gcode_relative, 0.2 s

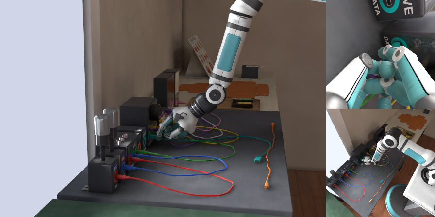R 737 36 33, 75 0 -67, 21 -95 23, 18, tips 0 17 121, 8 -5 146, 3 12 146, 17 -12 99, 23 8 77. Base. Camera 407 1730 519, 18 -96 -21, -98 -19 0

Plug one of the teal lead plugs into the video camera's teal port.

G91 G1 X0.5 Y0.6 Z1.6 A0.0 B0.0 C0.0 S35.9
